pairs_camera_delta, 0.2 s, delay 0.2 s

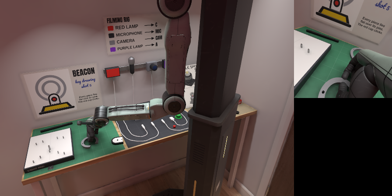R -329 231 1097, -25 90 36, -33 -43 84, 1, tips 22 40 128, 24 68 130, 8 53 82, -13 49 73. Base. Camera 1493, -3 -89 -45

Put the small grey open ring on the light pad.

position x=-1 y=-16 z=-8 grip=-1 thumb thumb_x=+0 thumb_y=+3 thumb_z=-1 index index_x=+0 index_y=-3 index_z=-1 middle middle_x=+0 middle_y=+0 middle_z=-3 ring ring_x=+0 ring_y=+1 ring_z=-2
